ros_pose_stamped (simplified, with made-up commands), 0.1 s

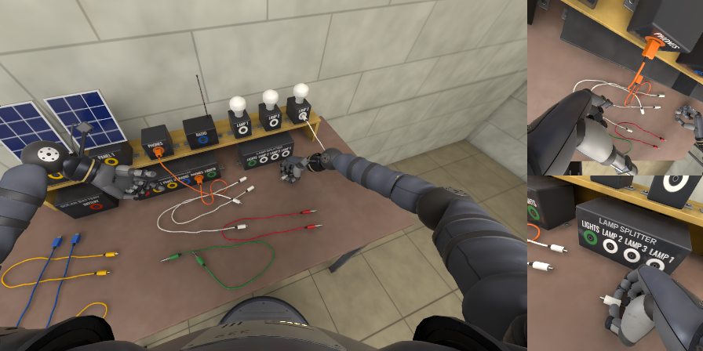R 611 -86 -4, -20 38 -90, 88 47 0, 0, tips 18 35 106, 19 57 108, 7 43 68, -10 40 60, -21 39 54. L 458 304 185, -1 -97 -26, -24 -25 94, 71, tips 15 12 123, 15 -104 124, 6 -44 74, -10 -40 66, -21 -39 60. Base. Head 0 53. Camera 125 0 655, 61 0 -80, 0 -100 0
right_pose: {position: {x: 0.6112, y: -0.0857, z: -0.0037}, orientation: {x: -0.503, y: -0.836, z: -0.113, w: 0.186}}
right_gripper: {position: 0.0000}
right_thumb: {thumb_x: 0.0180, thumb_y: 0.0350, thumb_z: 0.1057}
right_index: {index_x: 0.0185, index_y: 0.0565, index_z: 0.1076}
right_middle: {middle_x: 0.0066, middle_y: 0.0433, middle_z: 0.0678}
right_ring: {ring_x: -0.0096, ring_y: 0.0397, ring_z: 0.0600}
right_little: {little_x: -0.0210, little_y: 0.0392, little_z: 0.0543}
left_pose: {position: {x: 0.4578, y: 0.3044, z: 0.1853}, orientation: {x: 0.787, y: -0.096, z: 0.070, w: 0.606}}
left_gripper: {position: 0.0710}
left_thumb: {thumb_x: 0.0151, thumb_y: 0.0123, thumb_z: 0.1230}
left_index: {index_x: 0.0152, index_y: -0.1037, index_z: 0.1244}
left_middle: {middle_x: 0.0059, middle_y: -0.0438, middle_z: 0.0742}
left_ring: {ring_x: -0.0099, ring_y: -0.0397, ring_z: 0.0660}
left_little: {little_x: -0.0211, little_y: -0.0390, little_z: 0.0597}
base: {forward: 0.0000, left: 0.0000, turn_left: 0.000}
head: {pan: 0.000, tilt: 0.920}

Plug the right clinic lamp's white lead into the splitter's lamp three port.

right_pose: {position: {x: 0.6115, y: -0.0855, z: 0.0022}, orientation: {x: -0.514, y: -0.830, z: -0.116, w: 0.185}}
right_thumb: {thumb_x: 0.0190, thumb_y: 0.0430, thumb_z: 0.1017}
right_index: {index_x: 0.0205, index_y: 0.0475, index_z: 0.1026}
right_middle: {middle_x: 0.0066, middle_y: 0.0433, middle_z: 0.0657}
right_ring: {ring_x: -0.0096, ring_y: 0.0407, ring_z: 0.0570}
right_little: {little_x: -0.0210, little_y: 0.0402, little_z: 0.0523}
left_pose: {position: {x: 0.4578, y: 0.3044, z: 0.1852}, orientation: {x: 0.787, y: -0.096, z: 0.070, w: 0.606}}
left_gripper: {position: 0.0712}
left_thumb: {thumb_x: 0.0151, thumb_y: 0.0120, thumb_z: 0.1231}
left_index: {index_x: 0.0151, index_y: -0.1057, index_z: 0.1242}
left_middle: {middle_x: 0.0061, middle_y: -0.0436, middle_z: 0.0739}
left_ring: {ring_x: -0.0099, ring_y: -0.0398, ring_z: 0.0659}
left_little: {little_x: -0.0208, little_y: -0.0389, little_z: 0.0597}
